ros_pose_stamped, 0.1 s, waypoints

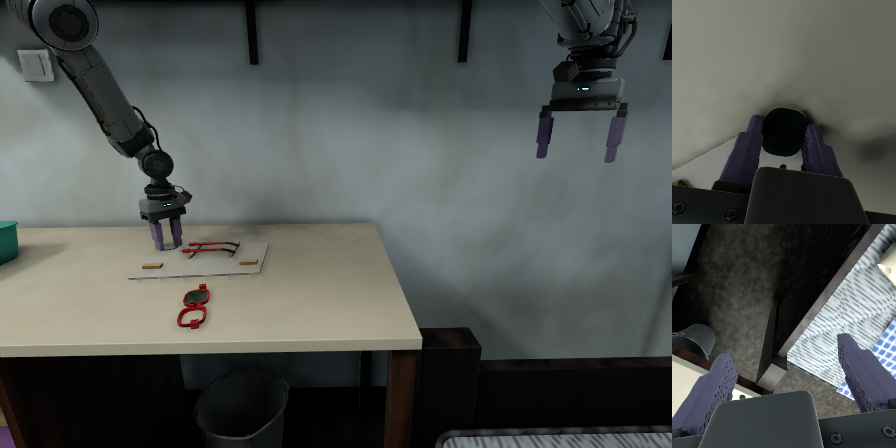R 567 -228 261, 0 0 -100, 0 -100 0, 94. L 93 544 18, 0 0 -100, 99 15 0, 37. Base. Camera -181 -375 323, 67 69 -29, 71 -70 -1
right_pose: {position: {x: 0.5673, y: -0.2276, z: 0.2611}, orientation: {x: -1.000, y: 0.000, z: 0.000, w: 0.000}}
right_gripper: {position: 0.0940}
left_pose: {position: {x: 0.0929, y: 0.5436, z: 0.0181}, orientation: {x: -0.654, y: -0.757, z: -0.002, w: 0.001}}
left_gripper: {position: 0.0372}
base: {forward: 0.0000, left: 0.0000, turn_left: 0.000}

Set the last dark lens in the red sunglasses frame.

left_pose: {position: {x: 0.0929, y: 0.5429, z: 0.0271}, orientation: {x: -0.654, y: -0.757, z: -0.002, w: 0.001}}
left_gripper: {position: 0.0346}
base: {forward: 0.0008, left: -0.0002, turn_left: -0.001}
